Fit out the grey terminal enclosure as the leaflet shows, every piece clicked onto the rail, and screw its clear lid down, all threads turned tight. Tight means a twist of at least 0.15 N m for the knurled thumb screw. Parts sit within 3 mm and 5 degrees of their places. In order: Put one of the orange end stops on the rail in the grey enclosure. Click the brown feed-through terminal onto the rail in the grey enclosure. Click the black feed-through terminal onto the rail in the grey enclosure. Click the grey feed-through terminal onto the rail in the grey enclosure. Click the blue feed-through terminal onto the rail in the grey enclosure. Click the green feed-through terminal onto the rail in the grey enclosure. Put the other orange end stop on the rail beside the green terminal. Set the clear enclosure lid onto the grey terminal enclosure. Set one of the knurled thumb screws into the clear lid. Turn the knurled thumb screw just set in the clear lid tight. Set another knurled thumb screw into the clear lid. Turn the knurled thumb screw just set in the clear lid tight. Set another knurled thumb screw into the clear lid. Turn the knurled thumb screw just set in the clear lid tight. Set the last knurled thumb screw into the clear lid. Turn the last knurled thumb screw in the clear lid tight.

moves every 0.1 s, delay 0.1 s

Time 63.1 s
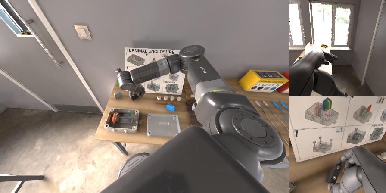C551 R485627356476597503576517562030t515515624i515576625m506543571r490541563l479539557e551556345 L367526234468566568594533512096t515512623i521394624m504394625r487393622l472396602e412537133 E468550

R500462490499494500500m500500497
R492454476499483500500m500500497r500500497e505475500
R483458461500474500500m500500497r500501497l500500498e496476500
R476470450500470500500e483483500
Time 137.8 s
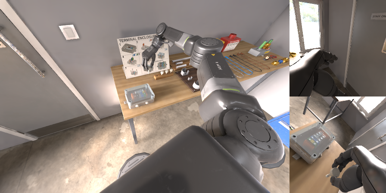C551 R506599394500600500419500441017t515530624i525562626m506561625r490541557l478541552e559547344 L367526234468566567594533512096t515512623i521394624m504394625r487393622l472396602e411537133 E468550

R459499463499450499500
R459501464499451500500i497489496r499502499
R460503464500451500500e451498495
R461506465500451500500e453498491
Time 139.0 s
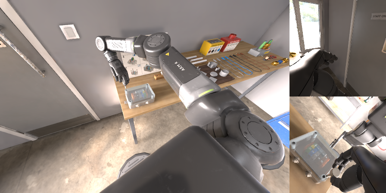C551 R470602361501600500560500420017t515529624i524562626m506561625r490543556l478542551e514543339 L367526234468566568594533512096t515512623i521394624m504394625r487393622l472396602e412537134 E468550

hold
R500501500
R501504501500500499500t502516495m500494498
R501507501500500498500m500495498e491502498
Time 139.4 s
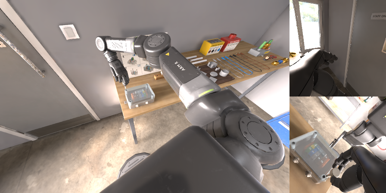C551 R470602361501600500560500420017t515529624i524562626m506561625r490543556l478542551e514544339 L367526234468566568594533512096t515512623i521394624m504394625r487393622l472396602e412537133 E468550

R501508501
R501507501t502515496i499490497
R501509500
R501511500
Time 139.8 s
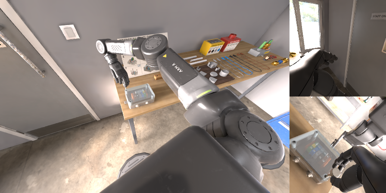C551 R470606361503600500560499420017t515529624i524562626m506561625r490543556l478542551e512545338 L367526234468566568594533512096t515512623i521394624m504394625r487393622l472396602e412537133 E468550

R501515500
R501517501500500501500
R501515501500500502500
R501512500
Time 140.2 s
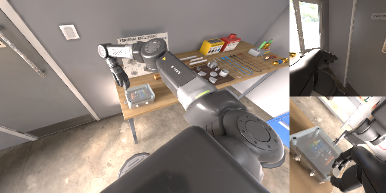C551 R470611361502600500560499420017t515529624i524562626m506561625r490543556l478542551e512548338 L367526234468566568594533512096t515512623i521394624m504394625r487393622l472396602e412537133 E468550

R501509500500500502500
R501505501500505501500
R501501501500514501500
R501501500500528500500e513501506
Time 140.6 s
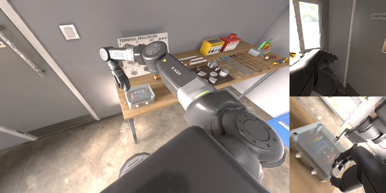C551 R470615361500600500558500419017t515529624i525562626m506561625r490543556l478542551e513550339 L367526234468566568594533512096t515512623i521394624m504394625r487393622l472396602e412537133 E468550

R501501501500543500500
R501501501500553500500e541497513
R501501501500557501500
R501501501500557501500
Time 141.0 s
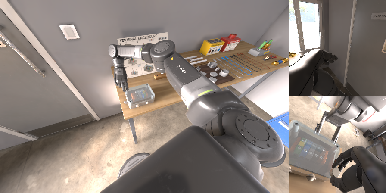C551 R470615361500600501508501400017t515529624i525561626m506560625r490543556l478542551e523550342 L367526234468566568594533512096t515512623i521394624m504394625r487393622l472396602e412537134 E468550

R501500501499557501500e559490507
R501500501499557501500
R501501501500558500500
R501501500500555500500t504515496i497489497m501496499e545478494
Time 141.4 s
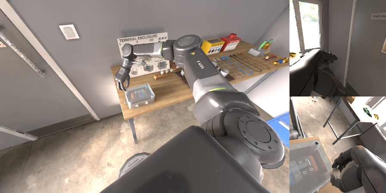C551 R469615361500600500434501425017t514529624i525561626m506560625r490543556l478542551e546546345 L367526234468566568594533512096t515512623i521394624m504394625r487393622l472396602e411537133 E468550

R502501500500553501500
R502500500500547501500
R501501500500541501500e503464492
R501501500500533500500
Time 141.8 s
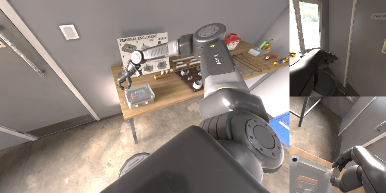C551 R469615361500600500401500489017t515529624i524562626m507561625r490543556l478542551e559536343 L367526234468566568594533512096t515512623i521394624m504394625r487393622l472396602e411538133 E468550

R501500500500526500500e483462491
R501501500500521500500e484473493
R501501499500519500500e490486496
R502501499499520499500e498497499
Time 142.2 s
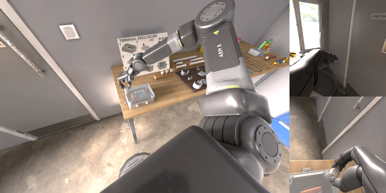C551 R469615362500600500404499528017t515529625i524562626m507561625r490543556l478542551e555522340 L367526234468566568594533512096t515512623i521394624m504394625r487393622l472396602e411538133 E468550

R501501499499524499500e509517505
R501501499500531499500e515533509
R501501499501541500500e509542511
R501501500500550500500
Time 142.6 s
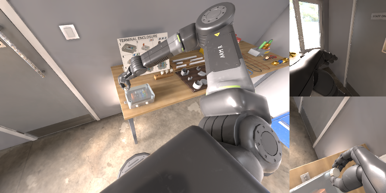C551 R470615361500600499419501558017t514529624i524562626m507561626r490543556l478542551e557527341 L367526234468566568594533512096t515512623i521394624m504394625r487393622l472396602e411538133 E468550

R501500500500555500500
R500500499500556499500
R500500499501557499500e449504501
R500500499500557499500 Le502499499
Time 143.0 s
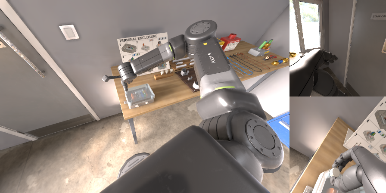C551 R470616361499600499479501598017t515529625i524562626m507561625r490543556l478542551e548536344 L367526234468566568594533512096t515512623i521394624m504394625r487393622l472396602e411538133 E468550

R500500499500557499500
R500500499500550499500e459508495
R500500499500531499500
hold
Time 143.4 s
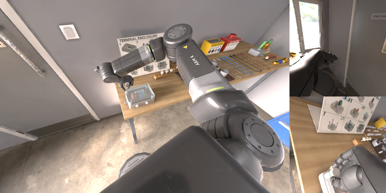C551 R470615361499600500553500585017t515529625i524562626m507561626r490543556l478542551e530539343 L367526234468566568594533512096t515512623i521394624m504394625r487393622l472396602e412537133 E468550

hold
R501499500500498500500t503514496i498489496
R501498501500496500500t501506498i499495498m500498499
R501498501500489500500t499500500i500501500m500501500e505493500
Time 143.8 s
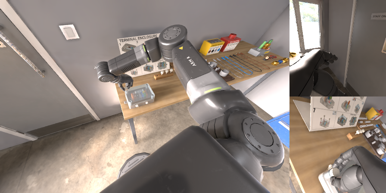C551 R470615361500600500561500579017t516529625i524562626m507561626r490543556l478542551e527539343 L367526234468566568594533512096t515512623i521394624m504394625r487393622l472396602e412537133 E468550

R500498501500480500500t499499500
R500498501500466500500t499499500i500502500m500502500
R501499501499454500500t500498500i500502500m500502500
R501500502499447501500t500496500i500504500m500503500e544492502
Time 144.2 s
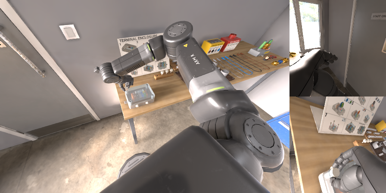C551 R470615361500600500536500593021t515528625i524564626m507563626r490543556l478542551e533536343 L367526234468566568594533512096t515512623i521394624m504394625r487393622l472396602e412537133 E468550

R501500501500445501500t500495500i500506500m500507500r500498504l501498502
R500500501500445501500t500498499i500504499m500505499r500499504l501498505
R500500501500446500500r500498507l500499504e541498496
R500499501500452500500t500501500i500500499l500499503
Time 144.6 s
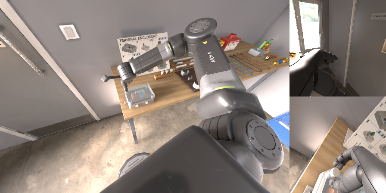C551 R470615361500600500461500592031t515523624i524569626m507569626r490541559l479540553e552535344 L367526234468566568594533512096t515512623i521394624m504394625r487393622l472396602e412537133 E468550

R500500501500458500500i500499500r500500503e519490495
R500500501499464501500m500499500r500500502l500500502
R500499502499469501500t500501500r500500502l501500502
R500499502500473501500r500500502e507505500
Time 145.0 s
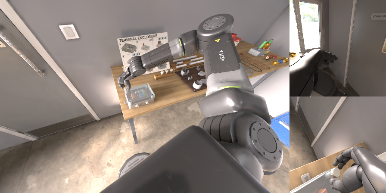C551 R469615361501600500414501552030t515524624i524569626m507569625r490541563l478539556e560531342 L367526234468566568594533512096t515512623i521394624m504394625r487393622l472396602e412537133 E468550

R500499502501473501500r500500502l501500502e512524503
R500501501500472500500
R501501501500469500500
R500500500500465500500l500500501
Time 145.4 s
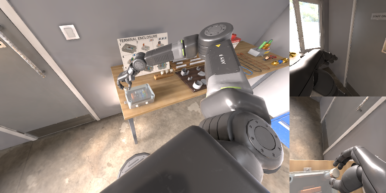C551 R469615361500600500401500516029t515525624i524569626m507569625r490541566l479539559e563538343 L367526234468566568594533512096t515512623i521394624m504394625r487393622l472396602e412537133 E468550

R500500500500461500500
R499500499500455500500
R500500500500449500500e464519506
R500500500500446500500
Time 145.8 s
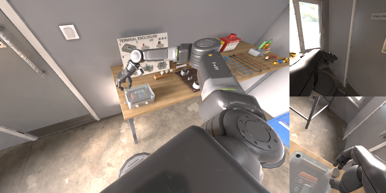C551 R469615361501600500408501462029t515525624i524569626m507569625r490541566l479539560e559550344 L367526234468566568594533512096t515512623i521394624m504394625r487393622l472396602e412537133 E468550

R500499500500445500500e446508502
R500499499500445500500
R500499500500445500500
R501501500500445499500e443501489
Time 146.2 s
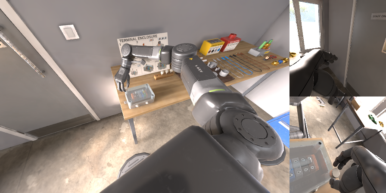C551 R469615361499600500460500408029t515525624i524569626m507569625r490541566l479539560e539554345 L367526234468566568594533512096t515512623i521394624m504394625r487393622l472396602e412537133 E468550

R501500500501445499500
R501499501501445499500
R502499501501451499500e469494488
R502499501501470499500
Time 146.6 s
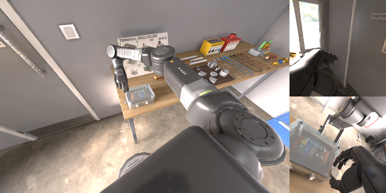C551 R469615360499600499536499407029t515525624i524569626m507569625r490541566l479539560e518555341 L367526234468566568594533512096t515512623i521394624m504394625r487393622l472396602e412537133 E468550

hold
hold
hold
R501499501501501500500t500501500i500498500
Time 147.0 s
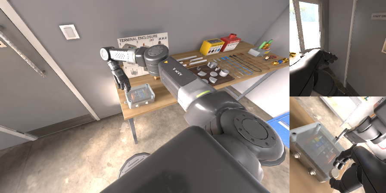C551 R470615361500600499559499419029t515525624i524569626m507569625r490541566l479539560e514553339 L367526234468566568594533512096t515512623i521394624m504394625r487393622l472396602e412537133 E468550

R501499501501502500500t500505500i500494500m500496501
R501499501500502500500
R501500501500502500500t500505500i500494500m500495500
R501500500500503500500t500499500i500494500m500494500
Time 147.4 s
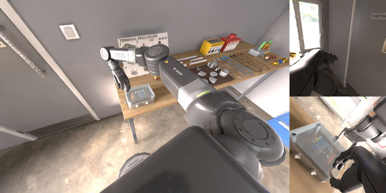C551 R470615361500600500558500418023t515527625i524564626m507566626r490541566l479539560e514553339 L367526234468566568594533512096t515512623i521394624m504394625r487393622l472396602e412537133 E468550

R501500500500504500500i500499500m500494500
R501500500500511500500m500495500
R501500501500521500500t500503499i499496499m500499499
R500500501500535500500t501509498i499493498m499498498r500500499l500500499e522502507
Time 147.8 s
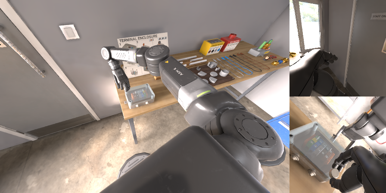C551 R470615361500600500551500414021t515526625i524562626m507560626r490541566l479539560e515554340 L367526234468566568594533512096t515512623i521394624m504394625r487393622l472396602e412537133 E468550

R500500502500547500500t501513497i499492498m499496497r500500497l501500497
R501500502500553501500t502513497m499495498e548501513
R501500501500554501500t503513497i498492498m500494498r500500497
R501500501500554501500t504514497i498491497r500500497l501500498e557496508
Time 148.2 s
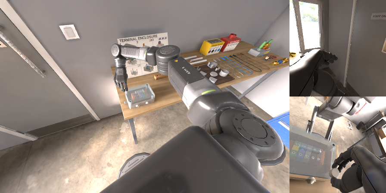C551 R470615361501600500493500400017t513528624i525561626m506560625r490541564l479539557e528555344 L367526234468566568594533512096t515512623i521394624m504394625r487393622l472396602e412537133 E468550

R501500501500554500500i498490497m500493498l501500498
R501500501500554500500t505515496r500500497l500500498e556491499
R502500501500553501500r500500497l500500498
R502500500500550501500m500494497l500500498e540482495
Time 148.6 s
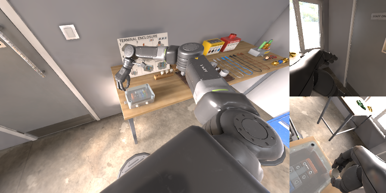C551 R469615361501600500425501433017t513528624i525560626m506559625r490540561l479539555e551552345 L367526234468566568594533512096t515512623i521394624m504394625r487393622l472396602e412537133 E468550

R502500500500546501500r500501497l500501498
R501500500500540500500
R501500499501535500500
R501500499501530500500r500501498l500501499
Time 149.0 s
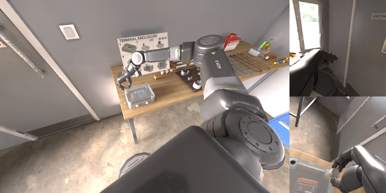C551 R469615361500600499400500493017t513528624i525561626m506560625r490541558l479540553e563545343 L367526234468566568594533512096t515512623i521394624m504394625r487393622l472396602e412537133 E468550

R502500499500527500500e500485498
R501501499500525499500e503497499
R501501499500526499500t506514496r499501499l500501499
R502500499501529499500
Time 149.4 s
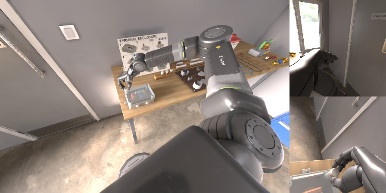C551 R469616362500600499406500533017t513528624i525561626m506560625r490542556l478541552e564539342 L367526234468566568594533512096t515512623i521394624m504394625r487393622l472396602e412537133 E468550

R501500499501533499500
R501501499501540500500
R501500499500547500500i497489496r500501500
R500500499500551499500
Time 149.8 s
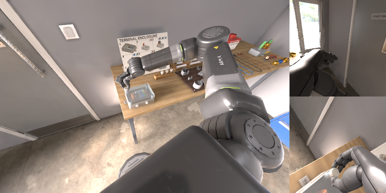C551 R470615362500600499431500572017t515529624i525561626m507560625r489542556l478542551e561540343 L367526234468566568594533512096t515512623i521394624m504394625r487393622l472396602e412537133 E468550

R500500499501553499500e455503505
R500500499501554499500
R500500499501554499500e448504499
R500500499500554498500e448501496
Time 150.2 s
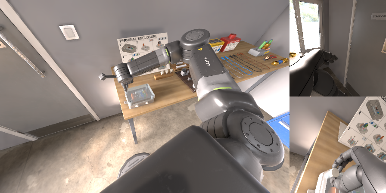C551 R470616362499600500498500600017t515528624i524561626m506559625r490543556l478542551e546543345 L367526234468566568594533512096t515512623i521394624m504394625r487393622l472396602e412537133 E468550

R499500499500550498500
R499500499500532499500
R499499500500513500500t504515496m500495498
R500499500
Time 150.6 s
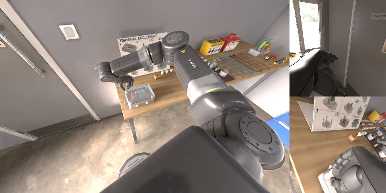C551 R470616361500600500560500580017t515528624i524561626m506559625r490543556l478542551e530544344 L367526234468566568594533512096t515512623i521394624m504394625r487393622l472396602e412537133 E468550

hold
R499500500500500499500
hold
hold
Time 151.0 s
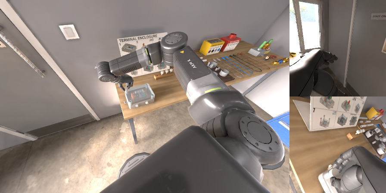C551 R470616361500600500562500579017t515528624i524561626m507560625r490543556l478542551e529544344 L367526234468566568594533512096t515512623i521394624m504394625r487393622l472396602e412537133 E468550

R500500500500498500500t502507498i499494498m500497499
R500500500500495500500t500499500i500499500m500499500
R499500501500488500500i500501500m500501500
R499500501499480500500t500498500i500501500m500502500e512491501
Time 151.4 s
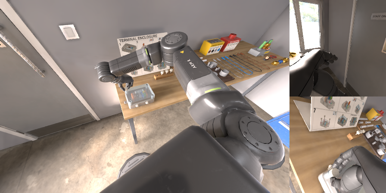C551 R470616361500600500560500580018t515528624i524562626m507560625r490543556l478542551e530544344 L367526234468566568594533512096t515512623i521394624m504394625r487393622l472396602e412537133 E468550

R499500501499465500500t500498500i500502500m500502500
R500499501500452500500t500497500i500502500m500502500
R501499501500446500500t500497500i499507499m500507499r500498504l500499503e547493502
R501499501500445501500t500499500i499505499m500507499r500499503
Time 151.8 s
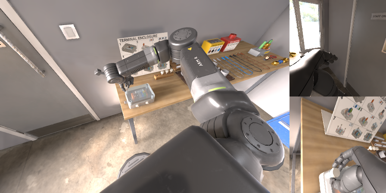C551 R470616361500600500518500598024t515525624i524564626m507564626r490543556l478542551e539541345 L367526234468566568594533512096t515512623i521394624m504394625r487393622l472396602e412537133 E468550

R501500501500445501500r500498507l501498506e548497497
R500500501500446501500t500501500m500501500r500500504l501499503
R500499501500451500500r500500504l501498504
R500501501499457500500r500500502l501499503e519491495
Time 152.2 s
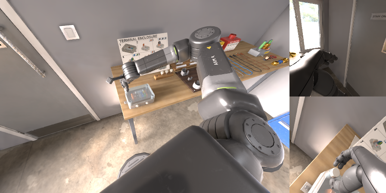C551 R469616361500600500444500583030t515524624i523569625m507570625r490541562l478540556e558540344 L367526234468566568594533512096t515512623i521394624m504394625r487393622l472396602e412537133 E468550

R500500502499463501500r500500502
R500499502500468501500r500500502
R500499502500471501500r500500501l500500501
R500500502500472500500r500499501e505514501
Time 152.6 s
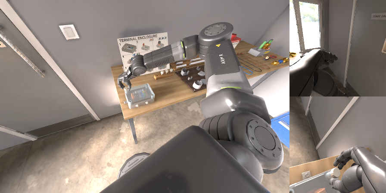C551 R470616361500600500409500541029t515525624i523569625m507569625r490541565l479539559e563537342 L367526234468566568594533512096t515512623i521394624m504394625r487393622l472396602e412537133 E468550

R500500501500471500500r500499501
R500500500500467500500
R500499500500463500500
R500500500500458500500
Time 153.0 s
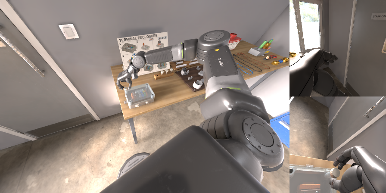C551 R469615361501600500400501500029t515525624i523569625m507569625r490540566l478539560e564544343 L367525233468566568594533512096t515512623i521394624m504394625r487393622l472396602e412537133 E468550

R499500500500452501500e472519505
R499500500500447501500
R499500500500445500500
R500501499500444500500e443509501
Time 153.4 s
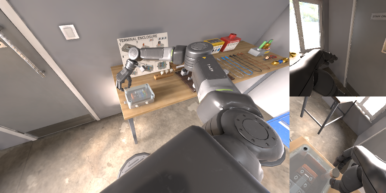C551 R469616361500600500421500439029t515525624i523569625m507569625r490540566l479539560e553553345 L367526234468566568594533512096t515512623i521394624m504394625r487393622l472396602e412537133 E468550

R500500499500444500500
R501499500500444499500e440500491
R502499500501444499500
R502499501501451499500
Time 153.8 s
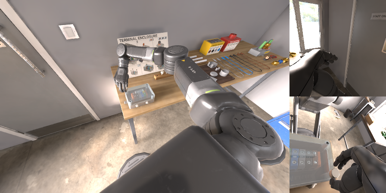C551 R469616361499600499488499401030t515525624i523569625m507569625r490540566l479539560e530556344 L367526234468566568594533512096t515512623i521394624m504394625r487393622l472396602e412537133 E468550

R502500501501470499500
hold
hold
hold
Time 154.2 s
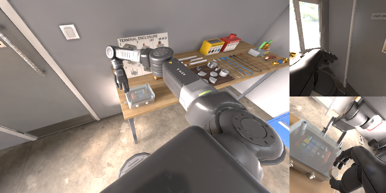C551 R470616361499600499533500406029t515525624i523569625m507569625r490540566l479539560e519556341 L367526234468566568594533512096t515512623i521394624m504394625r487393622l472396602e412537133 E468550

hold
hold
R500499500500501500500t500503500i500497500m500497500
R501499500500502500500t500504500i500495500m500496500
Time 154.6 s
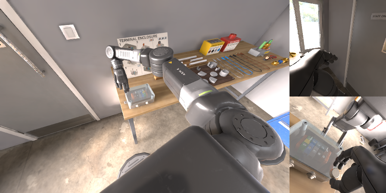C551 R470616361500600500533500406029t515525624i523569625m507569625r490540566l479539560e519556341 L367526234468566568594533512096t515512623i521394624m504394625r487393622l472396602e412537133 E468550

R501500501500502500500t500504500
R501500501500502500500t500499500i500495500m500496500
R501500500500503500500i500495500m500496501
R501499500500504500500i500495500m500496501
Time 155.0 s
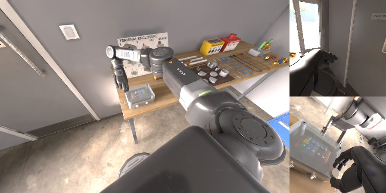C551 R469616361500600500531500405023t515527624i523564625m507565625r490540566l479539560e519556341 L367526234468566568594533512096t515512623i521394624m504394625r487393622l472396602e412537133 E468550

R501499501500511500500i501500500m500495500e509497502
R501500501500521500500i500501500m500494500
R501500501500536500500m500497500
R501500502500548500500t501506499i499495499m499497498e549500509
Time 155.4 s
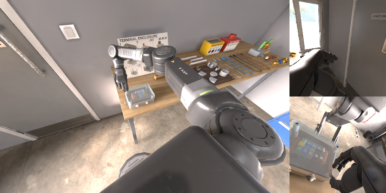C551 R470615361500600500515500401021t515525624i524563626m507560626r490540566l479539560e523555342 L367526234468566568594533512096t515512623i521394624m504394625r487393622l472396602e412537133 E468550

R502500502500554501500t501511498i499492498m499496497r500500497l501500498
R501500502500555501500t501515496i499491497m499493496e558494505
R501500501500556501500t502513497r500500497l501501497
R501499501500555501500t503513497i499492498m500492497r500500497l501500497
